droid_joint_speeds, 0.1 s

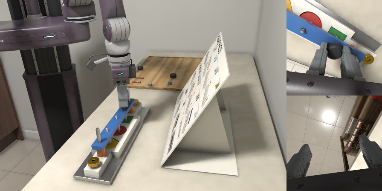R joints -16 -11 35 111 0 44 16, 332 -110 310, 0 0 -100, 0 100 0, 94. L joints 15 40 25 99 1 16 66, 419 288 101, 0 0 -100, -99 14 0, 29. Torso joints 844. Base. Camera 1166 206 465, -89 17 -42, 22 97 -6

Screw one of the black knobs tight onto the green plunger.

[0.00, -0.02, 0.00, 0.02, 0.00, 0.00, 0.00, 0.00, 0.00, -0.01, 0.01, 0.02, 0.00, -0.01, 0.00, 0.80, 0.000, 0.000, 0.000, 0.00]
